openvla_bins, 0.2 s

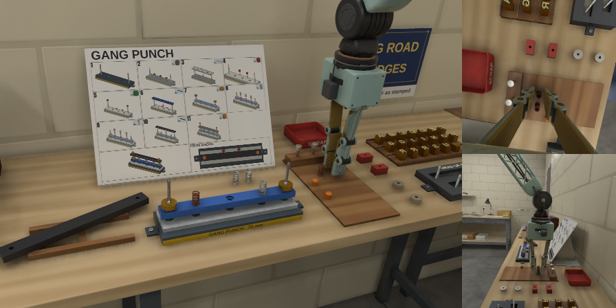R 249 19 1033, -6 88 48, 35 46 -81, 25. Camera 533, 6 -88 -48

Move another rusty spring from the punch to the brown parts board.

128 128 128 128 128 128 46
